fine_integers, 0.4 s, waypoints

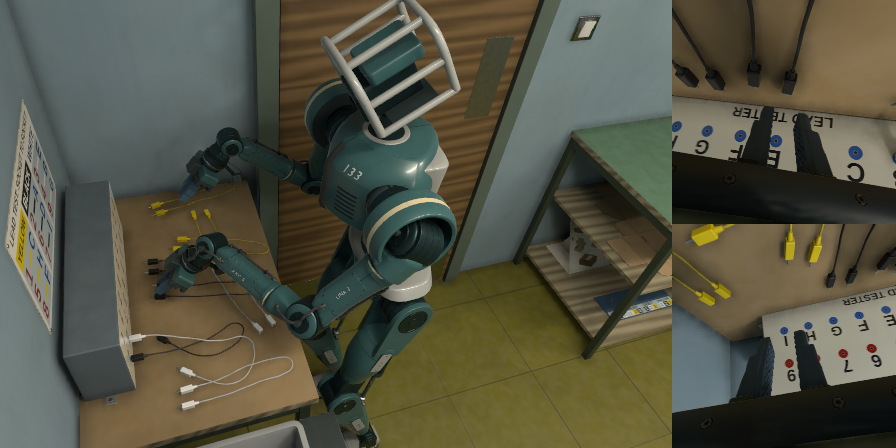R 449 -322 157, 66 -1 -75, 0 100 -1, 22. L 545 -98 56, 65 -19 -74, 26 96 -1, 22. Base. Camera 482 843 1176, -28 -65 -70, -94 32 8
44915,-32209,15740,-36,24222,-89,2175,54467,-9847,5643,3161,23829,-1365,2180,0,0,0

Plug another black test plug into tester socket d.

44909,-32213,15738,-37,24223,-91,2175,55277,-10138,1138,2405,23968,-1001,2180,26,-3,-2
